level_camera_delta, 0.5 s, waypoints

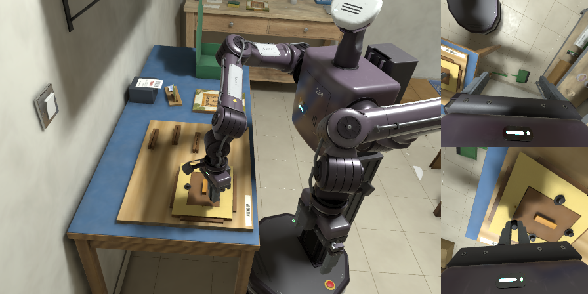R 26 801 750, 0 100 0, -49 0 87, 13. L 233 615 449, 0 100 0, 28 0 -96, 110. Base. Camera 874, 4 63 78, 100 -6 0

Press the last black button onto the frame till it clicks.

R468514487499513501487 L500500500 B500500500
